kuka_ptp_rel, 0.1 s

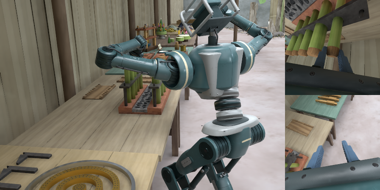R joints 135 74 -96 104 -102 89 -143, 480 -429 1139, 71 -20 -68, -21 -98 6, 50. L joints 125 64 -104 131 -110 76 -109, 463 235 1007, 73 1 -69, -1 100 1, 30. Torso joints 263. Base. Camera -1023 1050 1350, 81 -50 -30, -53 -84 -5

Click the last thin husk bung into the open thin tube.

R: PTP_REL {A1 0.07, A2 0.12, A3 0.05, A4 0.11, A5 0.02, A6 0.06, A7 -0.01}
L: PTP_REL {A1 0.94, A2 0.07, A3 0.09, A4 0.14, A5 0.31, A6 0.15, A7 -0.16}
L: GRIP(0.0)
